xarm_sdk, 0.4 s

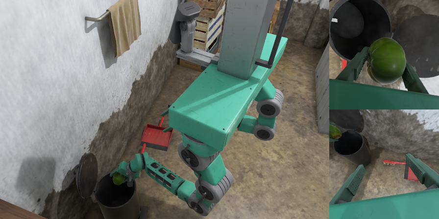R 392 -118 629, 62 36 -69, 64 -75 19, 104. L 455 261 478, 58 29 -76, 68 35 64, 72. Base. Camera -205 741 1758, 41 -59 -70, -83 -56 -1
right.set_servo_cartesian([392.0, -117.9, 628.6, 164.8, -44.0, 51.3])
right.set_gripper_position(850)
left.set_servo_cartesian([454.9, 260.5, 478.5, 139.9, 0.3, 117.1])
left.set_gripper_position(585)
base.move(0.0, 0.0, 0.0)

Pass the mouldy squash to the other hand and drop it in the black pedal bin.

right.set_servo_cartesian([392.8, -117.9, 628.6, 164.9, -44.1, 51.3])
left.set_servo_cartesian([486.9, 277.2, 397.1, 141.4, 0.1, 118.0])
left.set_gripper_position(508)
base.move(0.1, -0.1, 0.0)
